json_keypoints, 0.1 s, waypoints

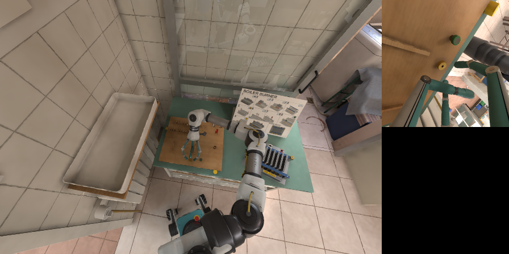R 450 -143 46, -54 32 -78, -67 40 63, 62, tips 0 54 154, 25 14 200, -25 15 199. Base. Camera 161 -33 991, 47 -18 -86, -36 -93 0
{"arm": {"points": [514.4, -181.3, 139.4, 477.2, -159.1, 20.3, 422.7, -126.3, 71.3], "thumb": [0.0, 53.5, 154.0], "index": [25.0, 14.5, 199.5], "middle": [-25.1, 14.5, 199.5]}, "base": [0.0, 0.0, 0.000]}

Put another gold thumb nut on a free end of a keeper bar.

{"arm": {"points": [495.2, -169.6, 153.7, 462.1, -149.5, 38.5, 432.6, -132.2, 56.5], "thumb": [0.0, -16.5, 197.0], "index": [21.0, 12.5, 199.5], "middle": [-21.1, 11.5, 199.5]}, "base": [0.1, 0.2, 0.000]}
